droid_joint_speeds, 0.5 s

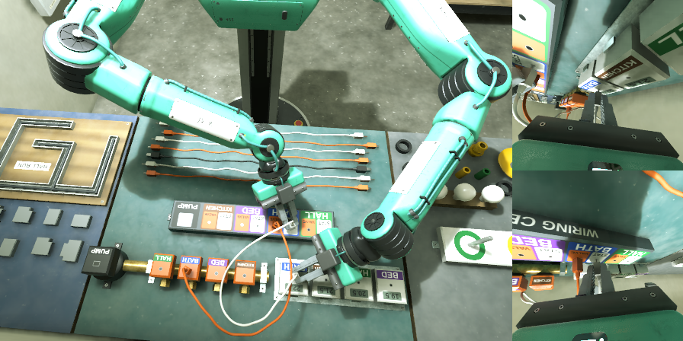R joints 93 8 -115 93 43 -48 82, 655 114 63, 60 34 -73, -49 87 0, 12. L joints 74 36 -86 70 115 -42 -49, 773 136 68, 31 -68 -66, 91 41 0, 12. Torso joints 652. Base. Camera 858 50 747, -44 -3 -90, -7 100 0

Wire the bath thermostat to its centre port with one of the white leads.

[-0.06, -0.03, -0.04, -0.07, -0.06, 0.05, 0.02, 1.00, -0.07, -0.04, 0.03, -0.09, 0.02, 0.01, -0.09, 1.00, 0.001, 0.000, 0.000, 0.000]
